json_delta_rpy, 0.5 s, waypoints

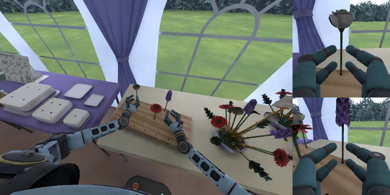R 543 -45 124, 90 44 1, 44 -90 -4, 16, tips 19 -16 131, 19 16 131, -19 16 131, -19 -16 131. L 603 231 139, 100 -2 -2, -2 -100 -3, 16, tips 19 16 131, 19 -16 131, -19 -16 131, -19 16 131. Base. Camera 131 20 682, 67 17 -72, 24 -97 0

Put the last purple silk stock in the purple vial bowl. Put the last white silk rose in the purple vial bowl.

{"right": {"position": {"x": 30.1, "y": 7.4, "z": -10.8}, "rotation": {"roll": -0.5, "pitch": 0.7, "yaw": 1.9}, "index": {"index_x": 0.0, "index_y": 0.1, "index_z": -0.1}, "middle": {"middle_x": 0.0, "middle_y": 0.1, "middle_z": -0.1}, "ring": {"ring_x": 0.0, "ring_y": -0.1, "ring_z": 0.0}}, "left": {"position": {"x": 0.3, "y": 0.2, "z": -0.6}, "rotation": {"roll": 0.1, "pitch": 0.1, "yaw": 0.0}, "index": {"index_x": 0.0, "index_y": -0.9, "index_z": 0.0}, "middle": {"middle_x": 0.0, "middle_y": 0.2, "middle_z": -0.1}, "ring": {"ring_x": 0.0, "ring_y": 0.1, "ring_z": 0.0}}, "base": {"forward": 0.0, "left": 0.3, "turn_left": 0.0}}
